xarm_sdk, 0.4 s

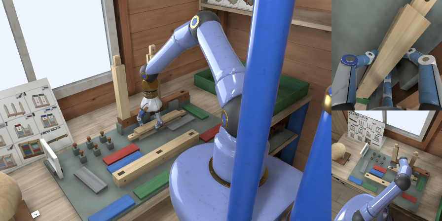R 572 -76 817, 0 0 -100, 100 0 0, 50, tips 0 -27 147, 30 20 147, -30 20 147. Base. Camera -272 500 1519, 67 -52 -53, -63 -78 -3
arm.set_servo_cartesian([572.4, -76.0, 816.6, -179.9, 0.2, 90.1])
arm.set_gripper_position(298)
arm.move_thumb(0.0, -26.8, 146.5)
arm.move_index(29.7, 19.8, 147.3)
arm.move_middle(-30.1, 20.3, 147.4)
base.move(0.0, 0.0, 0.0)

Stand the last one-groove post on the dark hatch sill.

arm.set_servo_cartesian([570.1, -76.4, 853.4, -181.9, -1.1, 88.4])
arm.set_gripper_position(210)
arm.move_thumb(0.0, -8.7, 138.9)
arm.move_index(24.9, 6.0, 144.4)
arm.move_middle(-22.4, 3.3, 143.5)
